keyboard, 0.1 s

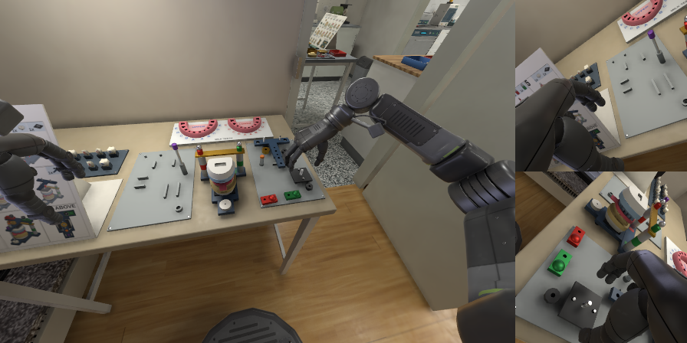R 156 360 378, 0 100 1, -98 0 -20, 72, tips 15 4 124, 24 91 126, 6 90 125, -10 40 66, -21 39 59. L -304 234 165, 0 100 1, 36 1 -93, 74, tips 15 -2 124, 24 -91 126, 7 -92 125, -10 -40 66, -21 -39 59. Base. Camera 1247, 3 72 69, 100 -4 0

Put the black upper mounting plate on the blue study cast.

R> f8
